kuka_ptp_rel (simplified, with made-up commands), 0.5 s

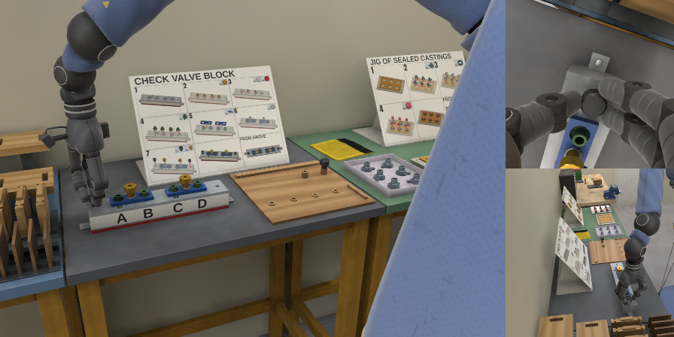R joints 127 -15 -147 83 -24 41 -156, 814 193 81, 1 0 -100, 99 -15 1, 16, tips 0 -19 176, 15 17 178, -15 21 178. Torso joints 639. Camera -52 579 520, 65 -65 -39, -71 -70 0

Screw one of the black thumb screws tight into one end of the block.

PTP_REL {A1 -2.46, A2 2.61, A3 5.06, A4 -0.97, A5 -8.67, A6 -1.39, A7 21.61}
GRIP(0.6)
SET_index({index_x 0.0, index_y -0.9, index_z -0.7})
SET_middle({middle_x 0.0, middle_y -1.7, middle_z -0.9})
